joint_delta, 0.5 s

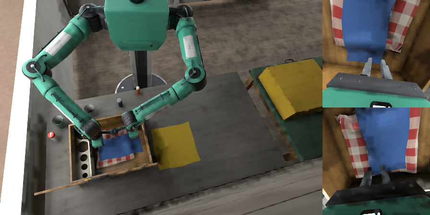R joints 85 37 -101 83 88 -75 -54, 663 -232 57, -1 0 -100, 98 18 -1, 26. L joints 88 5 -108 73 94 -72 -12, 626 -50 56, -1 0 -100, -98 -18 1, 26. Torso joints 640. Base. Camera 990 28 1092, -45 8 -89, 7 100 6

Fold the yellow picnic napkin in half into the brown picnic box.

R558508535531534426515514 L566530535546541446505514 T501 B500500500
